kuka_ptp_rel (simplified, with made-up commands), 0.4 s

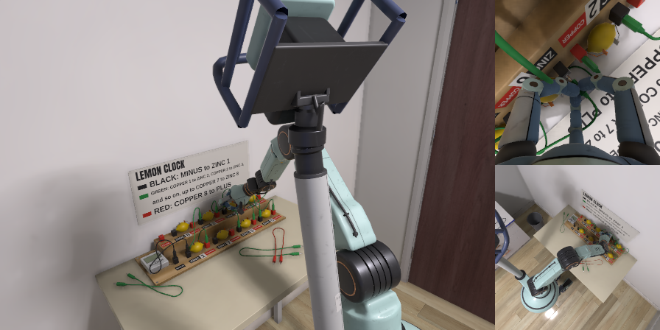R joints 19 31 96 96 36 -128, 660 -89 105, 74 33 -58, 49 32 81, 3, tips 0 -6 126, 11 4 133, -11 3 133. Torso joints 195. Base. Camera -300 563 697, 72 -60 -34, -65 -76 -4

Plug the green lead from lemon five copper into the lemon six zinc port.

PTP_REL {A1 -0.12, A2 0.86, A3 -0.68, A4 0.33, A5 -0.08, A6 -0.32}
GRIP(0.0)
SET_index({index_x -1.3, index_y -0.9, index_z 0.0})
SET_middle({middle_x 1.8, middle_y -0.3, middle_z -0.3})
